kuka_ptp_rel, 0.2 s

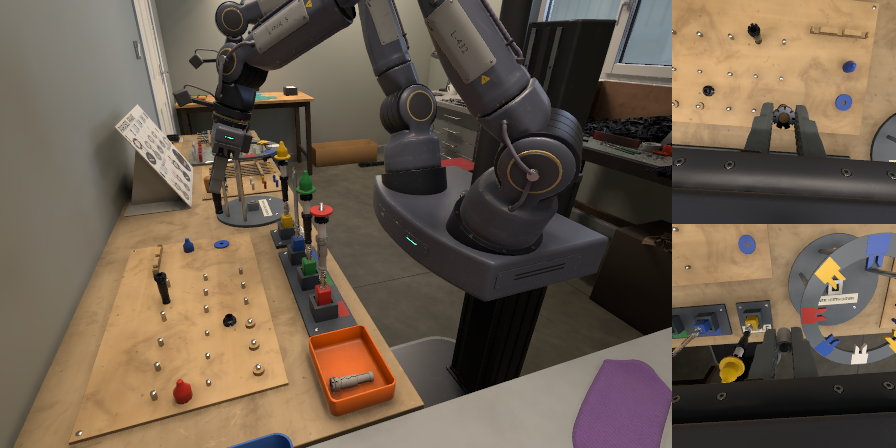R joints -1 16 -9 93 -18 69 -1, 449 -318 1048, 0 1 -100, 0 -100 -1, 14. L joints -47 54 -13 77 -24 49 51, 535 -101 980, 34 0 -94, -1 -100 0, 21. Torso joints 525. Base. Camera 531 612 1230, -29 -84 -45, -94 33 0

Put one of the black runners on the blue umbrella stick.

R: GRIP(10.2)
L: PTP_REL {A1 -4.24, A2 -5.25, A3 -0.47, A4 5.18, A5 -0.16, A6 1.64, A7 2.71}
L: GRIP(15.8)
